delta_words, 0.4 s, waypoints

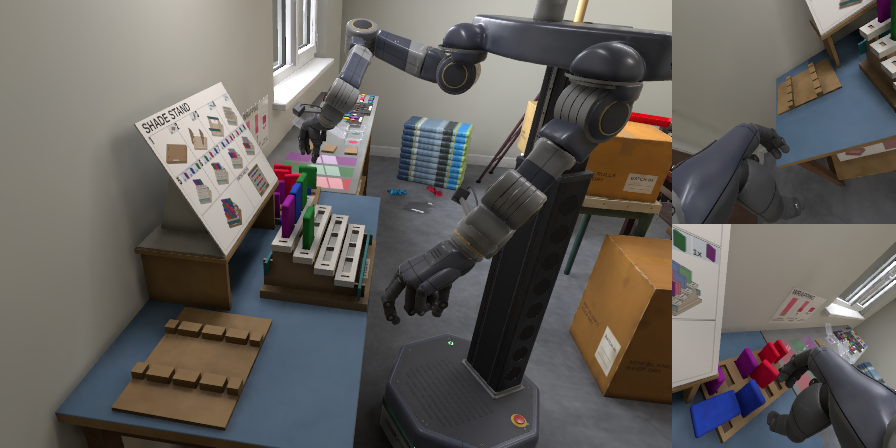R -55 421 1202, -7 99 10, -46 -12 88, 40, tips 15 20 124, 24 74 125, 6 75 125, -10 40 66, -22 39 60. L 154 462 567, 0 100 0, 98 0 18, 58, tips 15 -10 124, 24 -84 126, 7 -83 126, -10 -40 66, -21 -39 60. Base. Camera 644, 2 47 88, 100 -5 0

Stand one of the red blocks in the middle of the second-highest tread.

R left 47 down 64 away 91 tipnear 1 cw 28 tipright 1 close 1t500500500i500500500m500500500r500500500l500500500 L right 0 open 1t500500500i500500500m500500500r500500500l501500500 B500500500
